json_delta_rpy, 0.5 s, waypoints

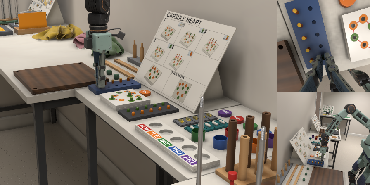R 541 83 42, 0 -1 -100, -8 -100 0, 7. Base. Camera -197 -1340 535, 51 80 -32, 84 -54 0

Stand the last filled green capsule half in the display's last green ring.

{"arm": {"position": {"x": 0.3, "y": -0.4, "z": 16.4}, "rotation": {"roll": 0.0, "pitch": -0.1, "yaw": 0.0}, "grip": 0.00}, "base": {"forward": -0.1, "left": 0.0, "turn_left": 0.0}}
